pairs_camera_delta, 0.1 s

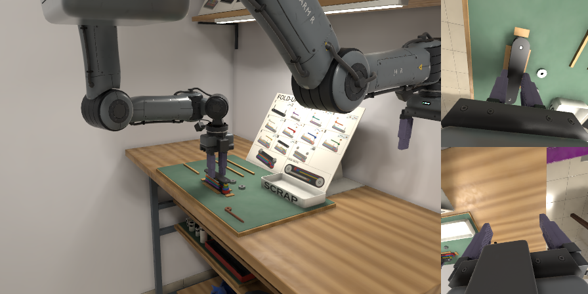R 465 6 813, 0 96 28, 51 24 -83, 94. L -12 79 1127, 0 96 27, 86 -13 49, 28. Base. Camera 452, 0 -96 -28

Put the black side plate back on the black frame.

R: position x=+0 y=+0 z=+0 | L: position x=+0 y=+3 z=+1 grip=-4 | base forward=+0 left=+0 turn_left=+0.0
